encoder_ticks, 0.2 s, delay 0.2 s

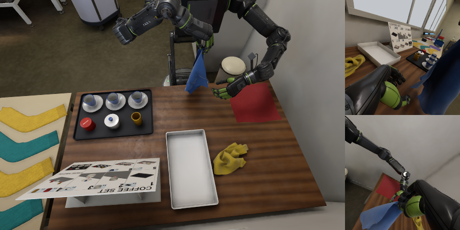R joints 93 38 -54 97 110 -79 -13, 443 -59 330, 4 21 -98, 20 96 22, 0, tips 16 43 123, 21 55 126, 4 52 124, -12 49 122, -28 51 109. L joints 74 38 -71 81 121 -54 10, 521 30 146, -46 -63 -62, -81 58 1, 35, tips 15 -22 124, 21 -72 125, 4 -72 125, -13 -72 122, -28 -75 109. Torso joints 320. Base. Camera 987 -245 802, -44 5 -90, 9 100 1
3103,2478,1429,3148,3302,1154,1898,0,16,43,123,21,55,126,4,52,124,-12,49,122,-28,51,109,2889,2475,1234,2970,3425,1437,2163,35,15,-22,124,21,-72,125,4,-72,125,-13,-72,122,-28,-75,109,320,0,0,2048

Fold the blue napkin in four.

3103,2478,1429,3148,3302,1154,1898,0,17,58,117,20,43,121,4,49,123,-12,49,122,-28,51,109,2880,2474,1222,3016,3399,1484,2209,32,15,-25,124,21,-72,125,4,-70,125,-13,-71,122,-28,-73,109,320,0,0,2048
